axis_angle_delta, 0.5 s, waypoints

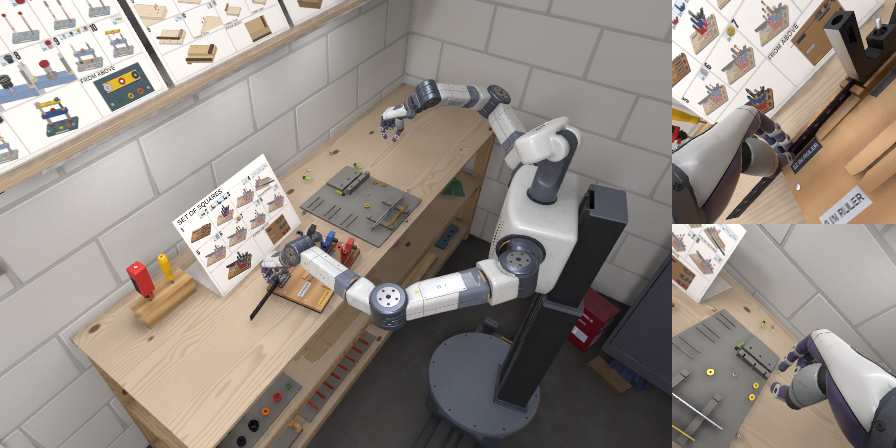R 559 -281 292, 5 -1 -100, 99 -10 5, 8, tips 15 30 124, 16 63 125, 6 44 74, -10 40 66, -21 39 59. L 756 271 47, 3 11 -99, -95 30 0, 0, tips 16 -40 125, 22 -54 126, 5 -52 124, -12 -47 121, -27 -50 109. Base. Camera 216 1123 1253, 26 -67 -70, -93 -36 -1

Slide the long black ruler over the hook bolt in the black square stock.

right position: 0.0 0.0 0.0; gripper: 0.8; thumb: 0.0 0.0 0.0; index: -0.1 0.1 0.0; middle: 0.0 0.1 0.0; ring: 0.0 0.0 0.0; little: 0.0 0.0 -0.1
left position: -0.1 -0.8 0.1; rotation: -0.47 -0.50 -0.73 0.1; thumb: -0.1 -1.2 -0.4; index: -0.2 1.0 -0.4; middle: -0.1 0.1 -0.1; ring: 0.0 0.2 -0.1; little: 0.0 -0.1 0.0
base: 0.0 0.0 0.0
